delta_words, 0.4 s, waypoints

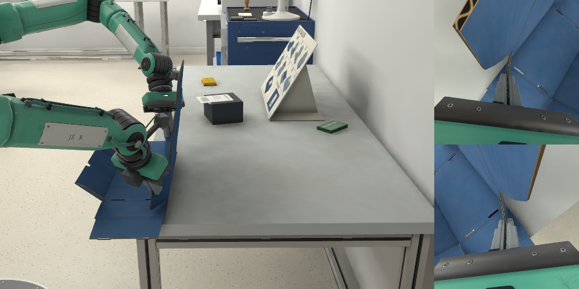R -142 501 1001, 19 83 52, 87 10 -48, 2. L -141 500 1337, 18 82 -54, -88 -12 -47, 2. Base. Camera 1349, 0 37 93, 100 1 0

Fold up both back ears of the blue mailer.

R right 4 up 10 away 14 tipnear 5 cw 20 tipleft 17 close 2 L right 3 up 7 near 14 tipaway 7 ccw 20 tipleft 17 close 1 B500500500
